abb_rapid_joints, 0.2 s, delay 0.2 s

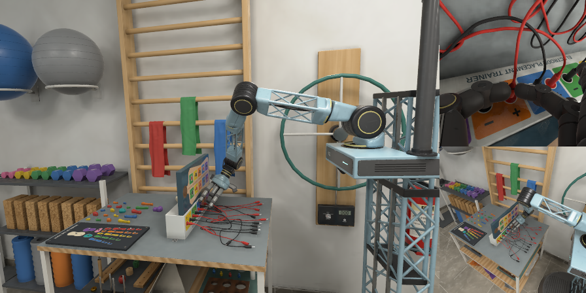R joints -1 73 -42 99 -69 -68 -11, 763 -226 865, 51 36 -78, -2 91 41, 4, tips 0 -15 158, 30 98 175, 0 12 162, -30 95 176. Torso joints 665. Camera 541 1211 1394, 10 -98 -15, -99 -10 -4
MoveAbsJ [-1.0,73.1,-41.7,99.3,-68.6,-67.5,-10.6], vmax, fine, tool0;
g_MoveTo 3.8;
Set_thumb [0.0,-14.7,158.1];
Set_index [30.3,98.0,175.5];
Set_middle [0.0,12.4,161.6];
Set_ring [-30.3,94.6,176.4];
Set_torso [665.4];

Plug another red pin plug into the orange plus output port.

MoveAbsJ [-1.1,73.2,-41.5,99.0,-68.4,-67.6,-10.8], vmax, fine, tool0;
g_MoveTo 0.0;
Set_thumb [0.0,-0.7,150.0];
Set_index [30.3,97.9,175.5];
Set_middle [0.0,-12.5,143.7];
Set_ring [-30.3,94.6,176.3];
